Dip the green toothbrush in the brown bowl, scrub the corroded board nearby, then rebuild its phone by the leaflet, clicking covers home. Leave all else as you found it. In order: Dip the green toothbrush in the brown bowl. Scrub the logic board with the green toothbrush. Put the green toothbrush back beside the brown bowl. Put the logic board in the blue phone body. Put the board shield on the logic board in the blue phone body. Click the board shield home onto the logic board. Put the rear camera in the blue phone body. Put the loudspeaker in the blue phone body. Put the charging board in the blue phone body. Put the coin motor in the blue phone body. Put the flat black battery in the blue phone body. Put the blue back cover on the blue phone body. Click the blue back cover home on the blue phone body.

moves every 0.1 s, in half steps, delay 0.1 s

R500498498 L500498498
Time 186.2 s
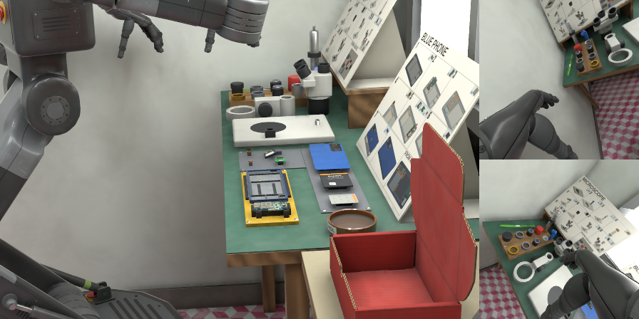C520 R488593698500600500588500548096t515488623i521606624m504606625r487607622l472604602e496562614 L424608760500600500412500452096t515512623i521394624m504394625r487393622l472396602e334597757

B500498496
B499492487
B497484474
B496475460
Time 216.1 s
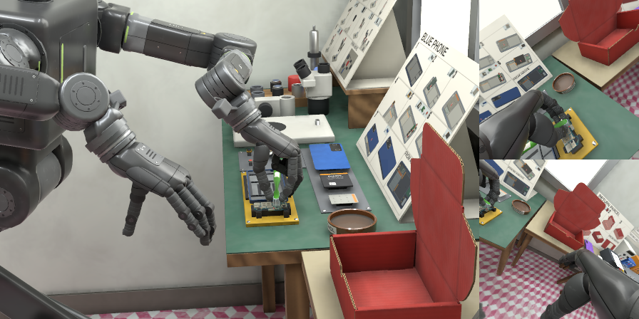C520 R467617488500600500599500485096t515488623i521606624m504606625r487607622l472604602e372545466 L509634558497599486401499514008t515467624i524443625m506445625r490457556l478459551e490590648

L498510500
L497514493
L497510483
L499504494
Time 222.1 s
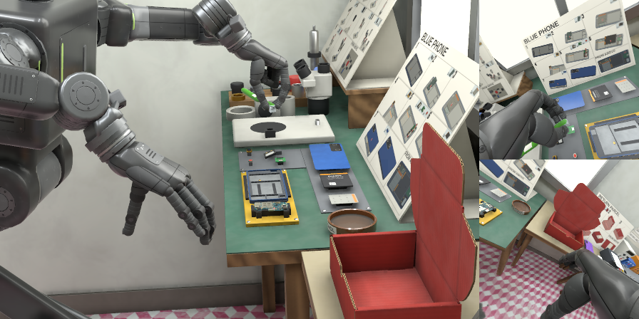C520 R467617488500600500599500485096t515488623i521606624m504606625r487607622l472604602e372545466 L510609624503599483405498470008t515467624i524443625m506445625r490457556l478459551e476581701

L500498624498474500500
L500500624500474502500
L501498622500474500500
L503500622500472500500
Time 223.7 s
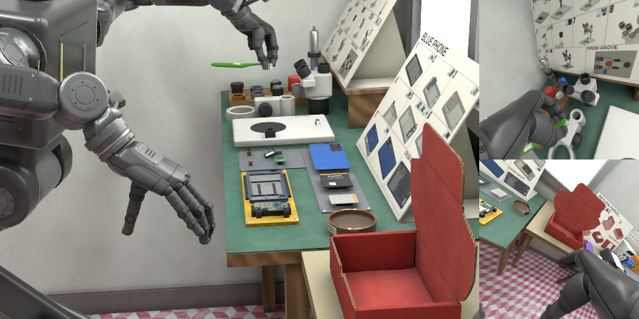C520 R467617488500600500599500485096t515488623i521606624m504606625r487607622l472604602e372545466 L511610718516598487447497415008t515467624i524443625m506445625r490457556l478459551e417562734

L501500622500474498500
L503500618500474498500
L506506616500472498500
L510512611500472498500
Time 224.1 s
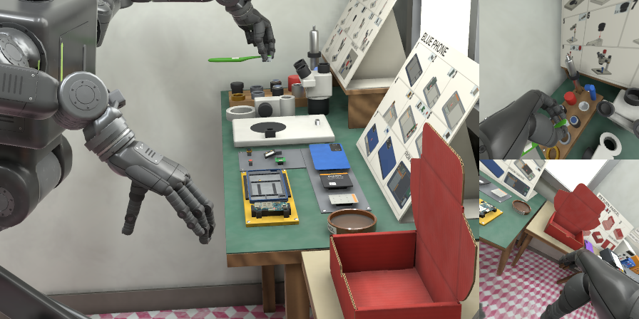C520 R467617489500600500599500485096t515488623i521606624m504606625r487607622l472604602e372545466 L511610742519598489463497407008t515467624i524443625m506445625r490457556l478459551e414561734

L513524593500478500500
L518532574500486500500
L522540554502492500500
L525544547
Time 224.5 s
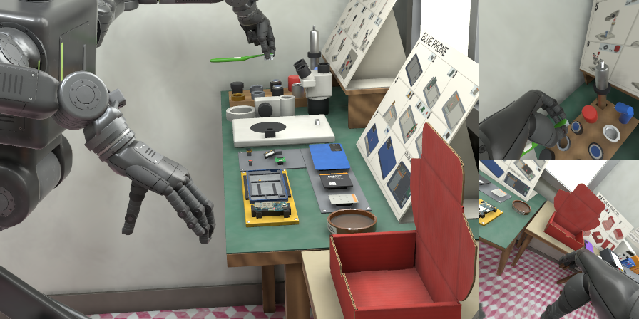C520 R467617489500600500599500485096t515488623i521606624m504606625r487607622l472604602e372545466 L513614761521597491477496403008t515467624i524443625m506445625r490457556l478459551e418563734

L526550539502496498500
L527552535
L527554531
L527554531500498500500
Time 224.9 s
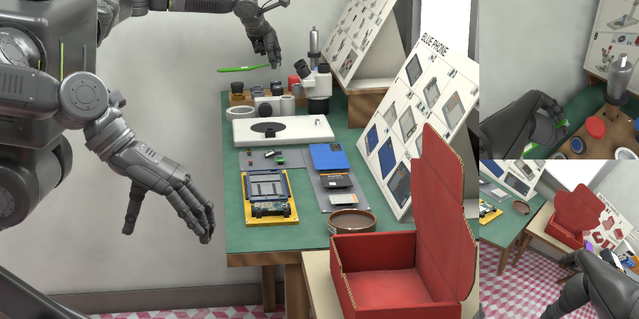C520 R467617489500600500599500485096t515488623i521606624m504606625r487607622l472604602e372545466 L518624769521597492479496402008t515467624i524443625m506445625r490457556l478459551e425566733

L526552528
L524548528502496500500
L516536517t498487496i499505498m499507497
L507522507
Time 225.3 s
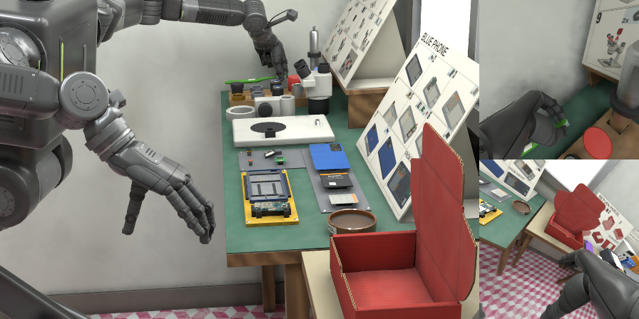C520 R467617489500600500599500485096t515488623i521606624m504606625r487607622l472604602e372545466 L524635776521597492481496402008t515467624i524443625m506445625r490457556l478459551e435573730

hold
hold
hold
hold
